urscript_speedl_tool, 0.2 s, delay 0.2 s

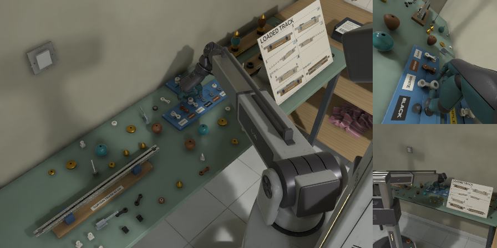R 13 1178 1189, 1 100 0, -91 1 -41, 12, tips 18 25 104, 17 70 105, 7 35 83, -9 31 76, -18 31 68. Base. Camera 1203, 0 74 67, 100 0 0

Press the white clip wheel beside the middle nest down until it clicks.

speedl(in_tool([-0.003, -0.005, -0.014, 0.00, 0.00, 0.00]), a=5)
rq_move(222)
set_thumb([0.000, 0.000, 0.000])
set_index([0.000, 0.000, 0.000])
set_middle([0.000, 0.002, 0.007])
set_ring([0.000, 0.000, 0.000])
set_little([-0.002, 0.004, 0.007])
set_base([0.000, 0.000, 0.00])
